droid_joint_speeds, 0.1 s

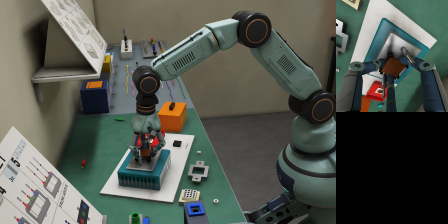R joints -7 25 81 -4 59 28, 553 63 901, 7 -2 -100, 94 -33 7, 40, tips 0 -24 144, 27 13 146, -28 12 146. Torso joints 151. Base. Camera 558 987 1469, -8 -90 -42, -99 11 -4

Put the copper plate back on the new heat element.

[0.01, 0.00, 0.01, 0.00, -0.01, -0.01, 0.68, 0.000, -0.024, 0.002, 0.018, 0.011, 0.002, -0.022, 0.011, 0.002, 0.000, 0.000, 0.000, 0.00]
